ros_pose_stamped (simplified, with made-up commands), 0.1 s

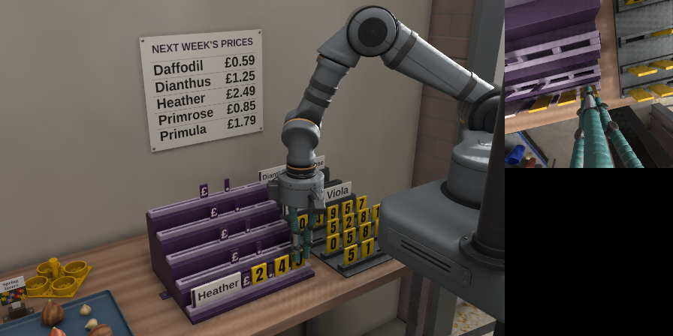R 382 162 59, 0 0 -100, 50 -87 0, 15. Base. Camera -351 717 623, 80 -48 -36, -52 -86 -2
pose: {position: {x: 0.3825, y: 0.1615, z: 0.0585}, orientation: {x: 0.966, y: 0.259, z: 0.000, w: 0.000}}
gripper: {position: 0.0147}
base: {forward: 0.0000, left: 0.0000, turn_left: 0.000}

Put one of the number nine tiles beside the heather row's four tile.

pose: {position: {x: 0.3825, y: 0.1615, z: 0.0581}, orientation: {x: 0.966, y: 0.260, z: 0.001, w: -0.001}}
gripper: {position: 0.0216}
base: {forward: 0.0000, left: -0.0001, turn_left: 0.000}
